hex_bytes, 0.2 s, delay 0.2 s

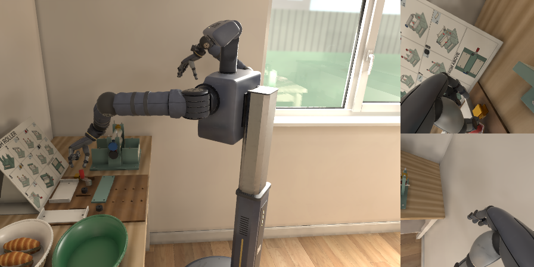R -62 314 1797, 0 100 0, -86 0 50, 96, tips 15 -12 123, 21 106 124, 4 106 125, -13 107 122, -28 104 102. L -547 663 1323, 3 90 -44, 100 0 7, 24, tips 15 -20 125, 16 -74 125, 6 -43 75, -10 -40 66, -21 -39 59. Base. Camera 731, 1 34 94, 100 -4 0

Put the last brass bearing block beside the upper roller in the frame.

8008008008008008000008008008008008008008008008008008008008008008008068008D780F81A812BEA800800800800800800800800800800800800800800800800800800
